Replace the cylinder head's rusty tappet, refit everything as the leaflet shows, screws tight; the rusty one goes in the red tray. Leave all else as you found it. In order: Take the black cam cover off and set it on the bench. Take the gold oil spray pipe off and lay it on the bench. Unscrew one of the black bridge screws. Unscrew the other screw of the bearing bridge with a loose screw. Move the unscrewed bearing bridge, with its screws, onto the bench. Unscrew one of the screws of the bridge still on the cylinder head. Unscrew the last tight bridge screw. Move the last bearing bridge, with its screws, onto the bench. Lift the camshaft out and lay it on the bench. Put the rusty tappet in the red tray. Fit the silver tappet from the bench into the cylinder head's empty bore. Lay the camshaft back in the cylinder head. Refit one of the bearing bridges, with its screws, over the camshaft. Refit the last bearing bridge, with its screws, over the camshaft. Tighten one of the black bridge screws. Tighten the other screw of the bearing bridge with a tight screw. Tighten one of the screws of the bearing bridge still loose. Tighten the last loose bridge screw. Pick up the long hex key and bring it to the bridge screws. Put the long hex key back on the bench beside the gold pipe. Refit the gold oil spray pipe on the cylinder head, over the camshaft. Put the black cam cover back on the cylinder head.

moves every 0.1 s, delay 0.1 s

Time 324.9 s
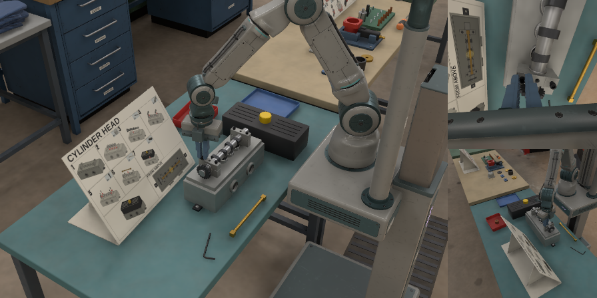C538 R487748562500600500591500458008e556631573

R501501500500559500500
R501501500500559500500e492506481
R501501500500559500500
R501501500500558500500
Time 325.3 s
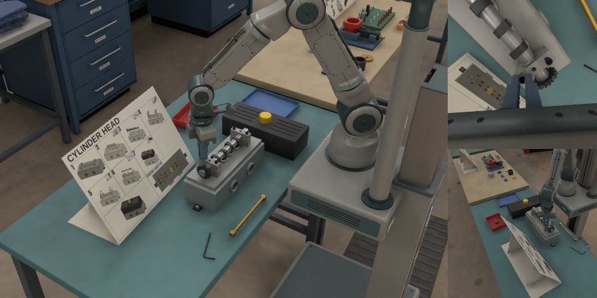C538 R487748562500600500525500403008e556631566

R501501500500558500500
R501501500500559500500
R501501500500559500500
R501501500500559500500
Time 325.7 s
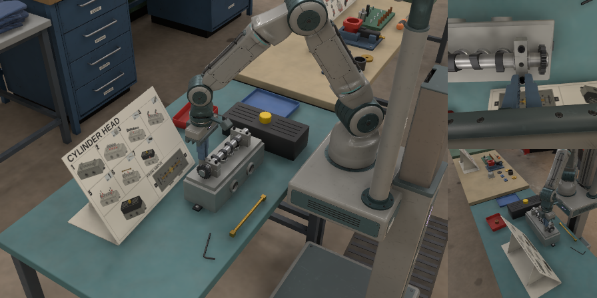C538 R487748562500600500440500420008e557631559

R501501500500558500500
R502501500501558500500
R502501500501559500500
R502502500500559500500
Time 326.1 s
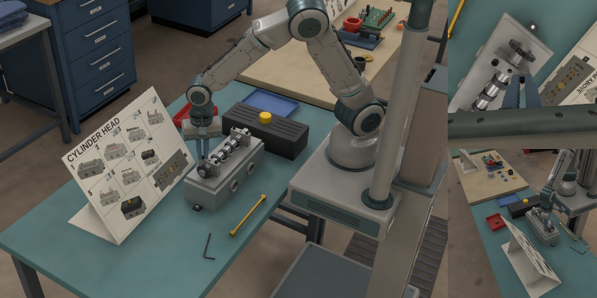C538 R487748562500600500400500496008e557632553

R502502500500550500500e491511479
R502501500500509500500
R502501500500465500514
R502501500500445500500
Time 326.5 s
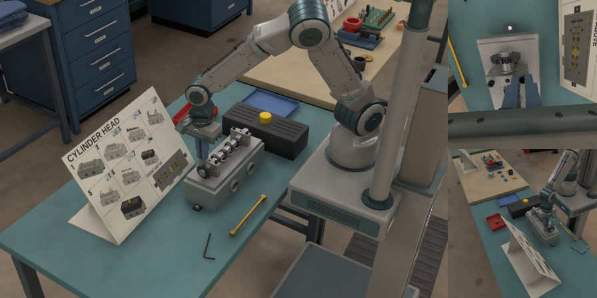C538 R487748562500600500414500552008e557634547

R502501501500441500500
R502500500500440500500
R502500501499441501500
R501500501499441501500
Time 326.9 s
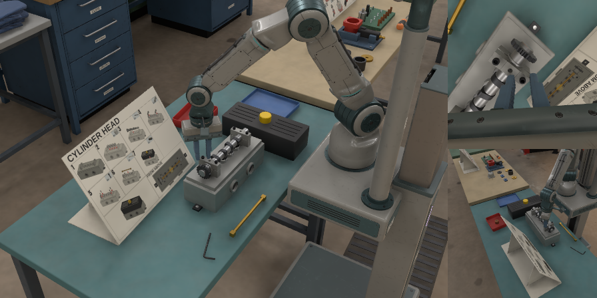C538 R487748562500600500405501468022e557632555

R501499501500441500500
R501498500500442500500
R502499500500442500500
R502499500500441500500
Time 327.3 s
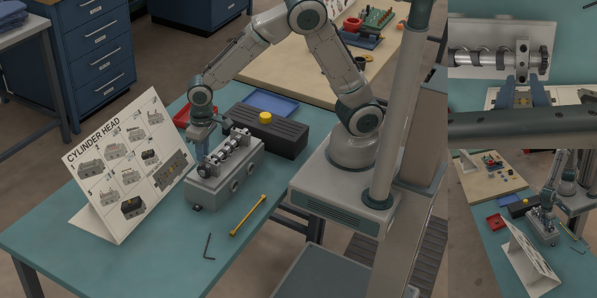C538 R487748562500600500465500406022e557631562

R502500500500441500500
R502500500500442500500
R502501501500442500500
R502501501500441500500e490506511
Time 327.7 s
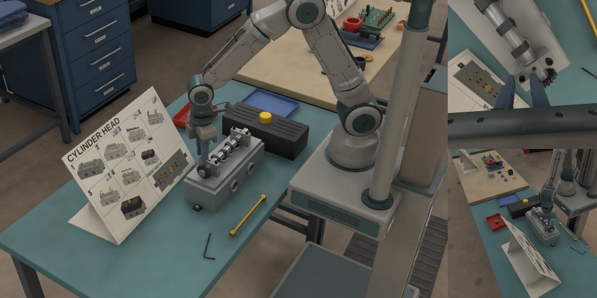C538 R487748562500600500551500414022e556631568

R501500500499441501500
R501500500499441501500
R502500501500442500500
R502500500500442500500
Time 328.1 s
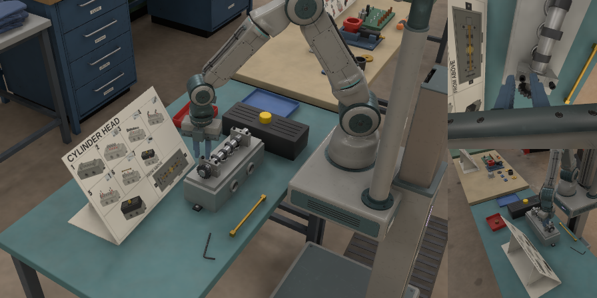C538 R487748562500600500599500486022e556631574

R501500500500441501500
R501501501500441501500
R502501501500442500500
R502501500500442500500
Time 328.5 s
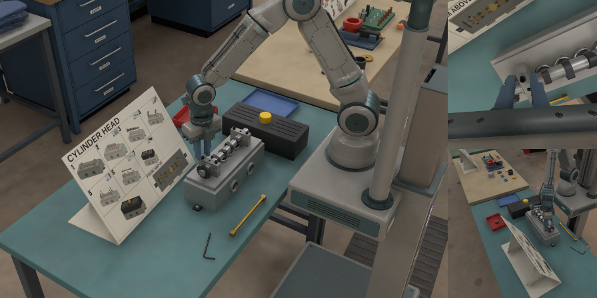C538 R487748562500600500573500568022e555633581

R502501500500445501500e489510515
R501501500500466501500
R501500500500488500500
hold
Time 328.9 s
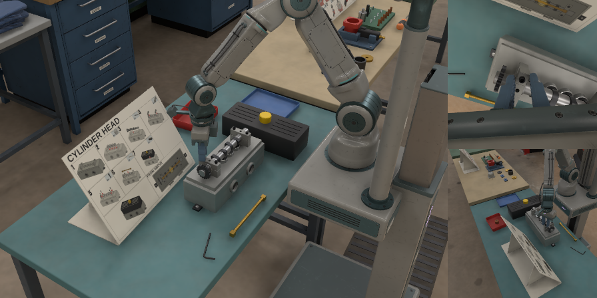C538 R487748562500600500509500600022e554634587

hold
R502501500499525500478
R502501500499550500500
R502500500500559500500
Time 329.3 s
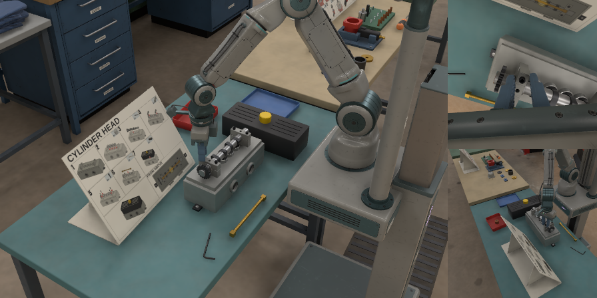C538 R487748562500600500521500598022e554634586

R502500500500559500500
R502500500500558500500
R502500500500558500500
R502500500500559500500
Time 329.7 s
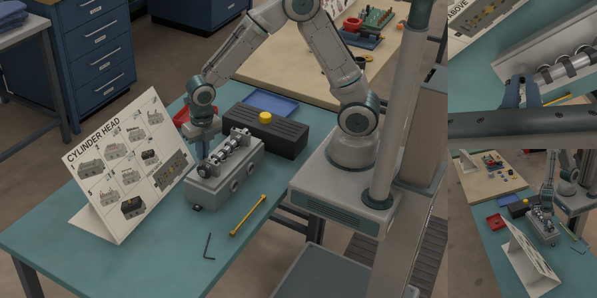C538 R487748562500600500589500545009e555632579

R502500499500559499500
R502500499500558499500
R501500499500558500500
R501500499500559500500
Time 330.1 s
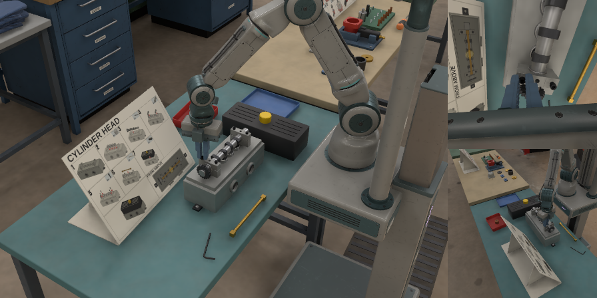C538 R487748562500600500591500458009e556631572

R501500500500559500500e492505482
R501500500500559500500
R501500500500559500500
R501500500500558500500
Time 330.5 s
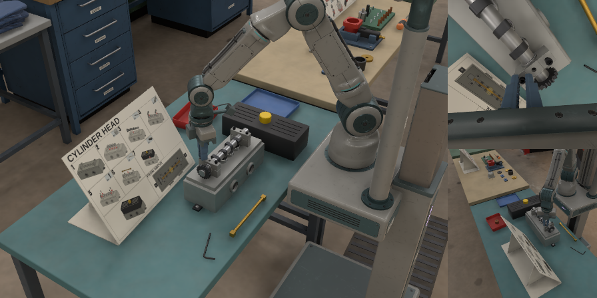C538 R487748562500600500524500403009e556631565

R501500500500558500500
R501500500500559500500
R501500500500559500500
R501500500501558500500
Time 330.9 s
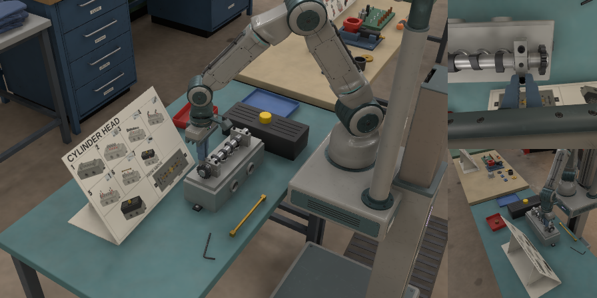C538 R487748562501600499440500420009e556632560

R501500500501558500500
R502501500500559500500e492509478
R502501500500559501500
R502501500501558500500
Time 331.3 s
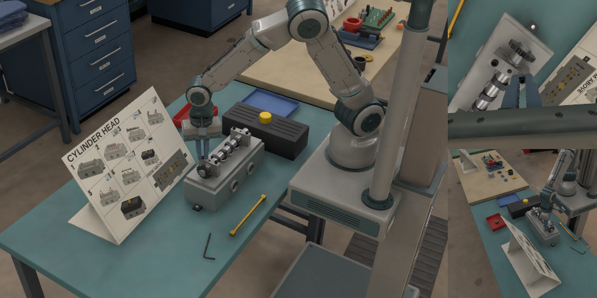C538 R487748562501600499400501496009e557633552

R502501500500558500500
R502501500500559500500
R502501500500555500500
R503501500500534500500
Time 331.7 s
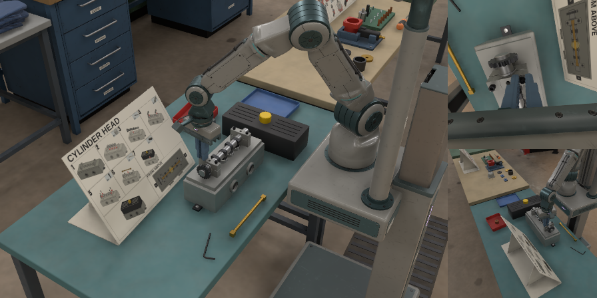C538 R487748562500600499434500576009e557635544

hold
hold
R503501500500500499500
hold
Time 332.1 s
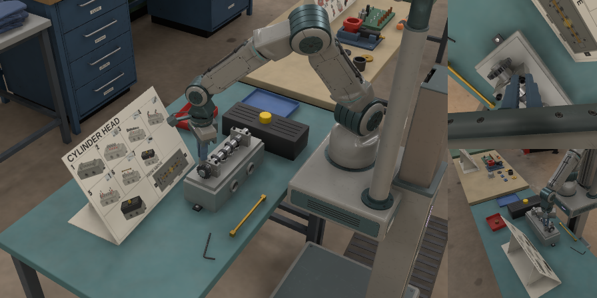C538 R487748562499600500460500592009e557635542

hold
R503501500500474500513
R503501500500450500500
R502501500500441500500
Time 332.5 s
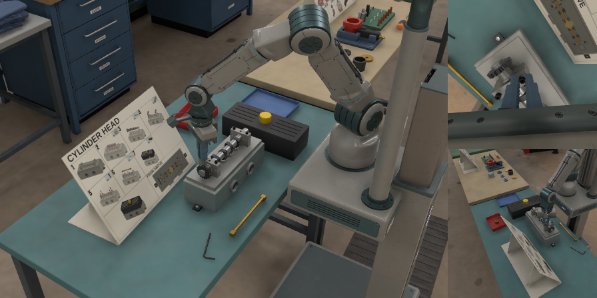C538 R487748562500600500448500585020e557635543

R501500501500440500500
R501499501500441500500
R502499501499442500500
R502498500499441500500
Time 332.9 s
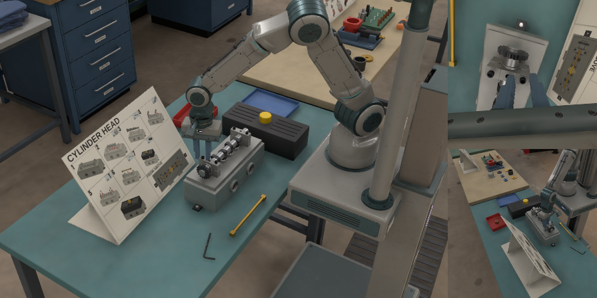C538 R487748562500600500401500512022e557633551

R502498500500441501500
R501500500500442501500
R501501500500442500500
R501501501500441500500e489505511
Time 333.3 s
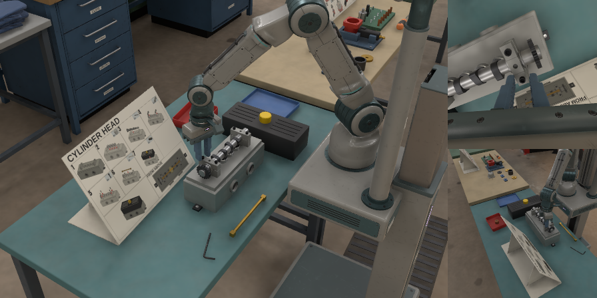C538 R487748562500600500428500431022e557631559

R502501501500445500500
R502501500500466500500
hold
hold
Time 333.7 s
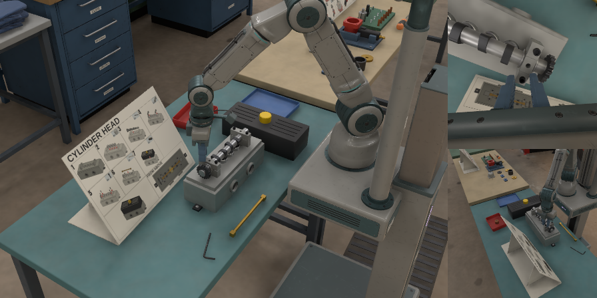C538 R487748562500600500493500400022e556631563

R502501500500500500500
hold
R502500500500504500478
R502500500500525500500
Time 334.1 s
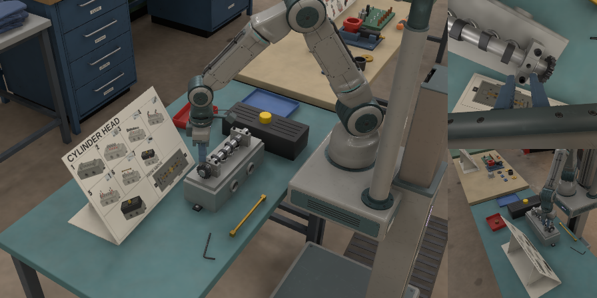C538 R487749562500600500494500400022e556631563

R502500500500547500500
R502501500500557500500
R502501500500559500500
R502501500500559500500
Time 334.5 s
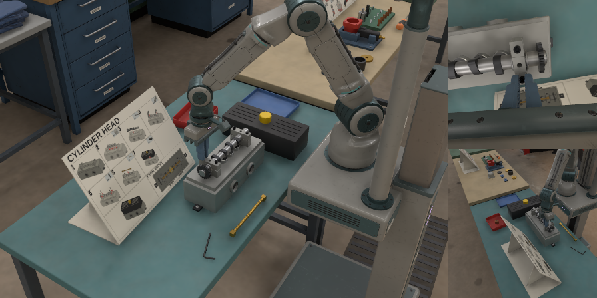C538 R487748562500600500432500427008e556631559

R502501500500556500500
R502500500500480500500
hold
hold
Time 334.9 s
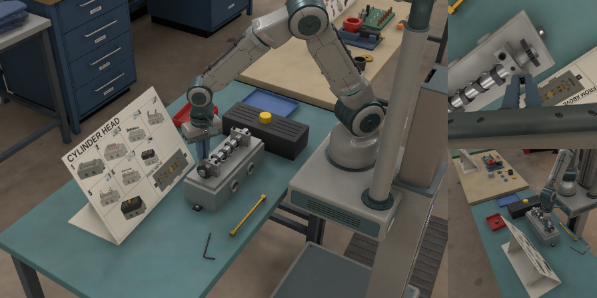C538 R487748562500600500417500445008e557632556

hold
hold
R501500501500499500514
hold
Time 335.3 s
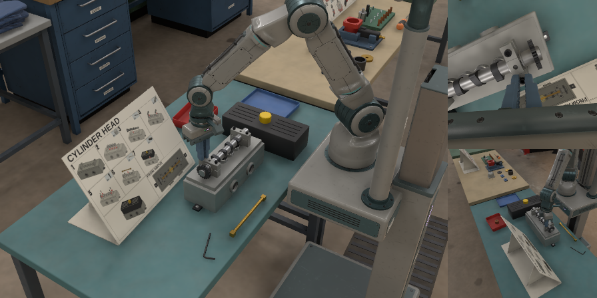C538 R487748562501600500421500439008e557632558

hold
hold
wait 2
R502497500500478501500
R502494500501456501500
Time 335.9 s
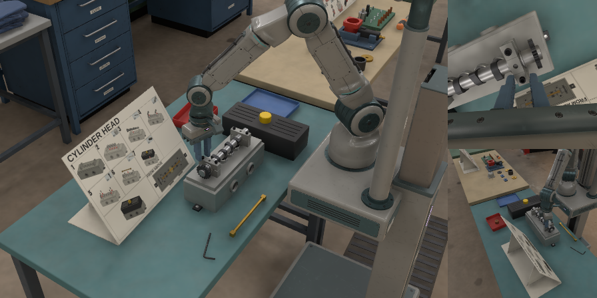C538 R487748562501600500421500438022e556632558

R501493501501448501500
R501494501500447500500
R502496500500446500500
R504499499500447500500
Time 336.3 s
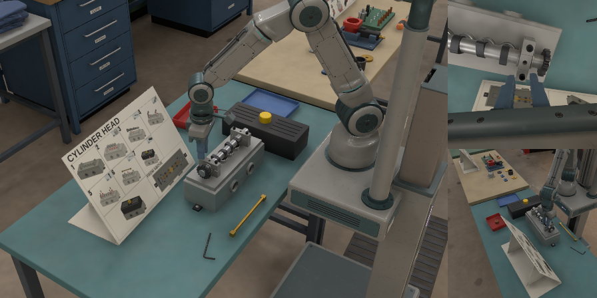C538 R487746562500600500482500402022e558630563

R508500496500447500500
R512500493500447500500
R516500491500447500500
R518501490500447500500e499500504
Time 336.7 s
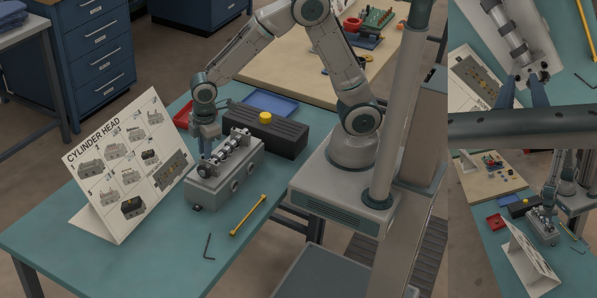C538 R490745560500600500559500419022e560629568

R516500490500447500500
R514500491500447500500
R510501495500447500500
R505501498500447500500
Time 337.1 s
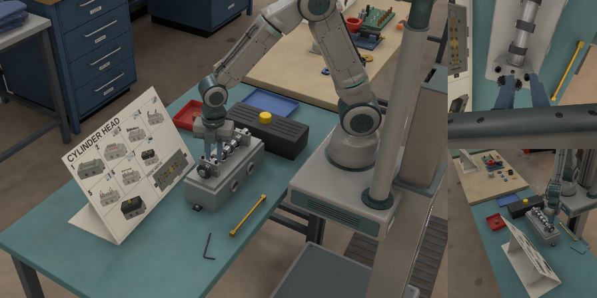C538 R496745556500600500599500487022e563627571

R503502500500447500500
R502503501500447500500
R502503501500447500500
R501503500500446500500
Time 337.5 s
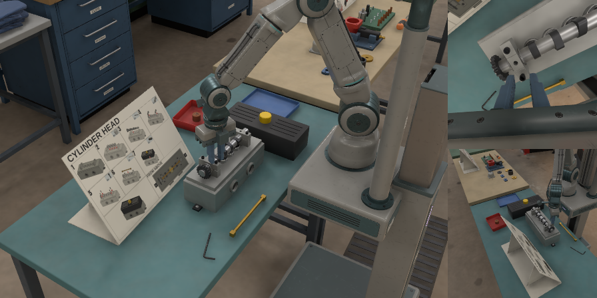C538 R497746556500600500578500563022e562628576

R501503500500446500500
R501503500500451500500e487509512
R502502501500470501500
R502501500500489501500
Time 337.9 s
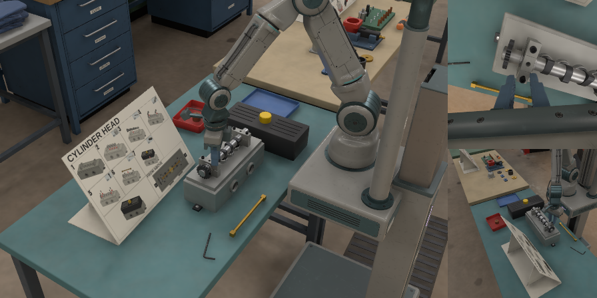C538 R497747556500600500510500599022e560630581

hold
hold
R502500501500526500478
R502500501499550500500
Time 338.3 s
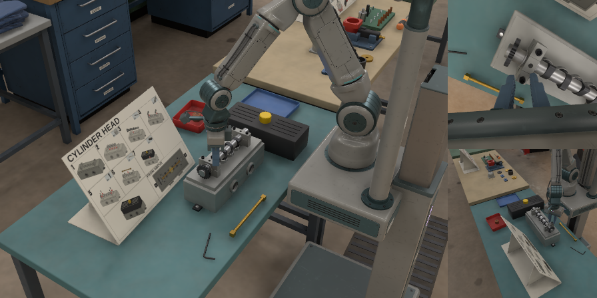C538 R497748555500600501500499600022e560630582

R501500500499558500500
R502500500500559500500
R502500500500559500500
R502500500500558500500
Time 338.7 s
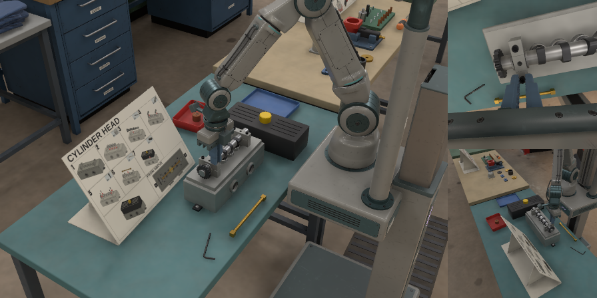C538 R497748556500600500573500568009e561629576

R501500500500558500500
R501500500500559500500
R501500500500559500500
R501500500500559500500
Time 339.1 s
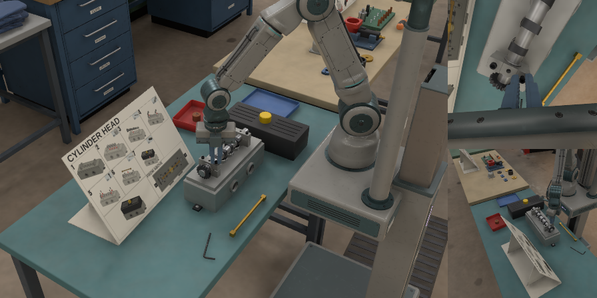C538 R497748556500600500599500486009e562628571

R501500500500559500500
R501501500500558500500
R501501500500558501500
R501501500500559501500e493504483
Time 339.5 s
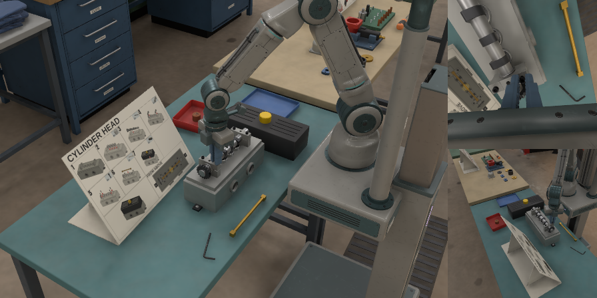C538 R497748556500600500551500414009e563628565

R501501500500559500500
R501501500500558500500
R501501500500558501500
R501501500500559501500
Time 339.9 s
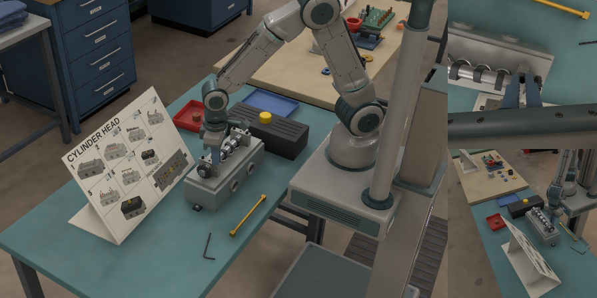C538 R497748555500600500466500406009e563628559

R501501500500559500500
R501501501500559500500
R501501501500559501500
R502501501500559501500
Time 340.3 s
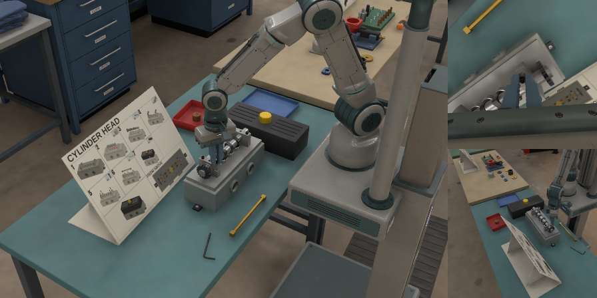C538 R497748555500600500405500468009e564628554

R502501500500558501500
R502501500500550500500
R502501500500509500500
R502501500500465500513
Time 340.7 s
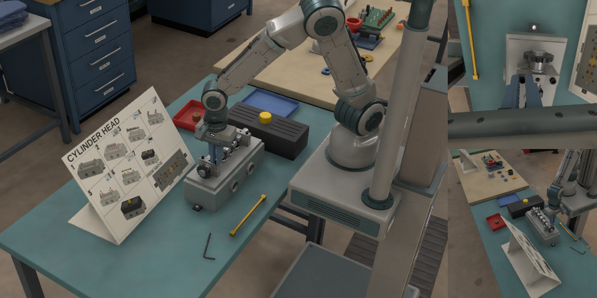C538 R497748555500600500413500549009e565629549

R502501501500445500500
R502501501500441500500e490504508
R501500500500441500500
R501499499500441500500
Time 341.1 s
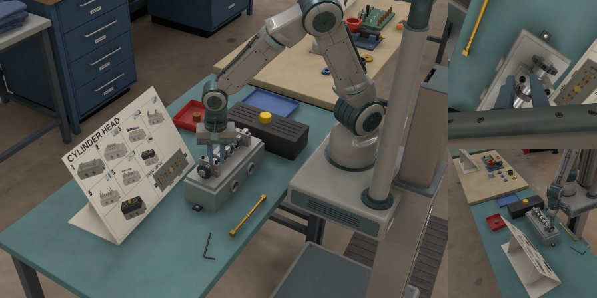C538 R497748556500600500401500484022e564628553

R501499500500441500500
R502499501500441500500
R502499501500442500500
R502499500500442500500
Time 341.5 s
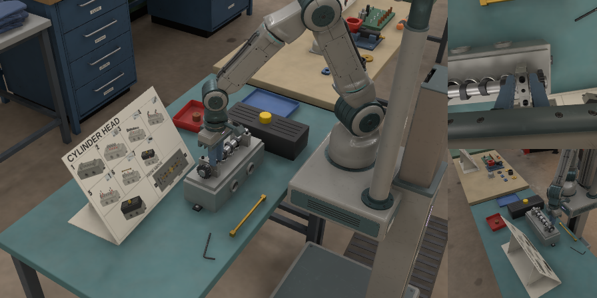C538 R497747556500600500451500413022e564628559

R501499500500441500500
R501500500500441500500
R501500501500441500500
R502500501500441500500
